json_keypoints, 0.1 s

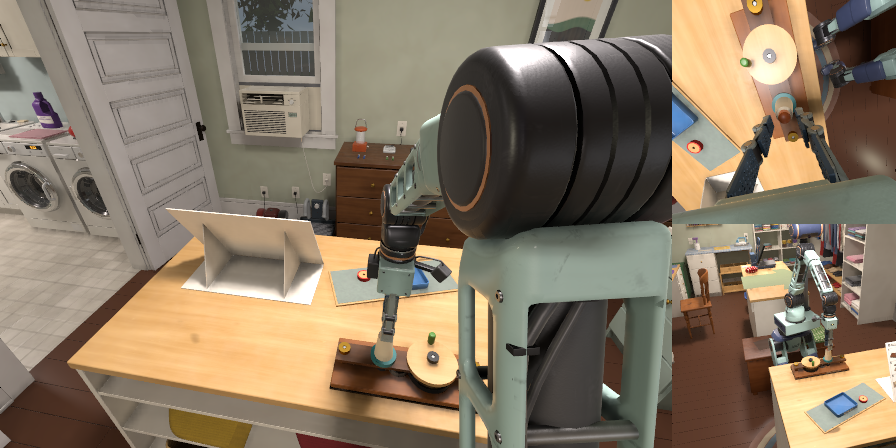R 454 3 167, -1 1 -100, -98 22 1, 40. Base. Camera 10 131 684, 85 -4 -52, -4 -100 0
{"arm": {"points": [454.9, 2.0, 286.8, 483.5, -3.7, 166.6, 424.9, 9.4, 167.1]}, "base": [0.0, 0.0, 0.000]}

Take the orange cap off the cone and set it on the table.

{"arm": {"points": [454.4, 2.0, 277.8, 483.5, -3.7, 157.7, 424.9, 9.4, 158.0]}, "base": [-0.1, -0.3, 0.000]}
